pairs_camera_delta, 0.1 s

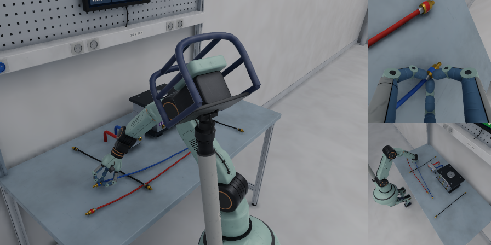R -377 275 1425, -50 86 12, -82 -52 26, 12, tips 0 -14 132, 13 7 130, -11 7 132. Base. Camera 1009, 4 -86 -51

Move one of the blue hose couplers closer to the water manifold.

position x=+1 y=-16 z=-10 rotation rx=+0.0 ry=+0.0 rz=-0.1 grip=-12 thumb thumb_x=+0 thumb_y=+3 thumb_z=-1 index index_x=-2 index_y=-1 index_z=-1 middle middle_x=+4 middle_y=-4 middle_z=-3
